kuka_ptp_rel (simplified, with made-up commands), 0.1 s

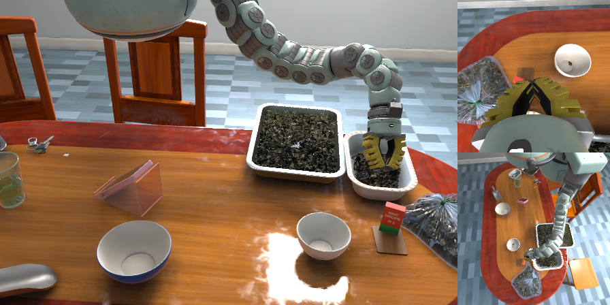R joints 43 15 -14 17 -57 -30 -138, 611 -357 166, 0 -68 -73, -99 -10 9, 0. Torso joints 615. Camera 338 -1132 736, -6 81 -58, 100 8 0

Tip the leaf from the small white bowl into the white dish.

GRIP(0.2)
